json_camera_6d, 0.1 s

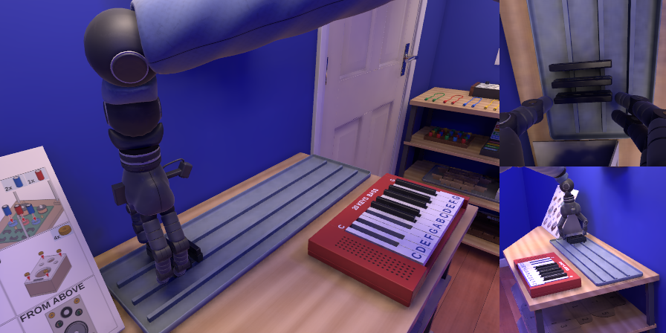R -169 152 587, -1 89 46, 62 37 -69, 95, tips 0 -59 177, 15 59 178, -15 58 178. Base. Camera 438, -3 -90 -43
{"arm": {"position": [-0.169, 0.152, 0.587], "rotation": [0.783, -0.282, 0.555, 0.622, 0.370, -0.690], "gripper": 0.095, "thumb": [0.000, -0.059, 0.177], "index": [0.015, 0.059, 0.178], "middle": [-0.015, 0.058, 0.178]}, "base": [0.000, 0.000, 0.000]}

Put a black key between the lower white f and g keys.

{"arm": {"position": [-0.170, 0.153, 0.588], "rotation": [0.783, -0.281, 0.555, 0.622, 0.372, -0.689], "gripper": 0.081, "thumb": [0.000, -0.054, 0.177], "index": [0.015, 0.048, 0.178], "middle": [-0.015, 0.050, 0.178]}, "base": [0.000, 0.000, 0.000]}
